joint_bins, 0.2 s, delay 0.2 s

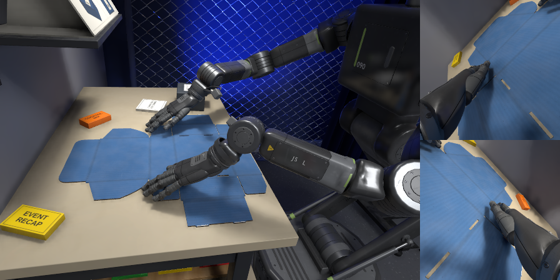R joints 55 30 -57 81 36 -59 33, 613 -154 788, 4 1 -100, 98 21 4, 29, tips 55 103 75, 27 143 97, 4 151 105, -18 145 98, -40 123 86. L joints 48 27 -45 81 32 -63 25, 613 162 787, 4 -1 -100, -98 21 -4, 28, tips 55 -104 74, 26 -141 101, 5 -153 102, -18 -145 97, -40 -120 89. Torso joints 269. Base. Camera 689 647 1234, -20 -84 -50, -98 19 8

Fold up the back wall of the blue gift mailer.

128 128 128 127 129 128 127 80 128 128 128 128 128 128 128 129 127 128 128 128 128 128 128 128 128 128 128 128 128 128 75 128 128 128 128 128 127 128 128 128 128 128 128 128 128 128 128 128 128 128
